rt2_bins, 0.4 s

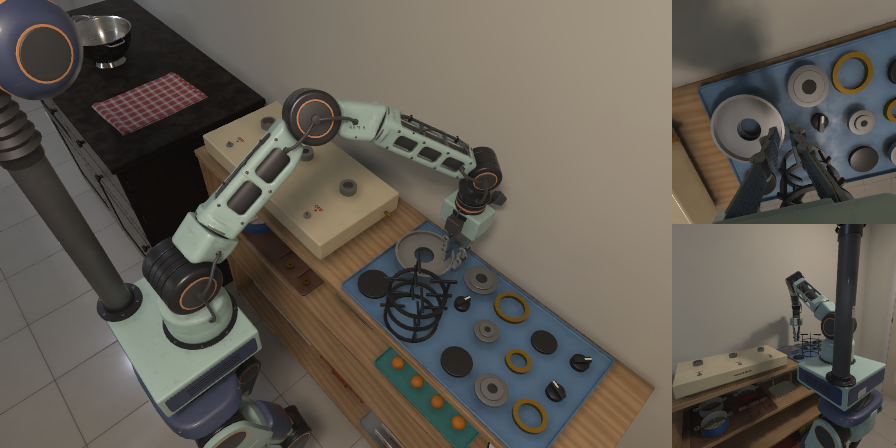R 575 -221 102, -1 0 -100, -1 -100 0, 19. Base. Camera -72 -527 980, 43 49 -76, 75 -66 1

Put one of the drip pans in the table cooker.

0 130 127 122 127 129 128 221 128 128 128
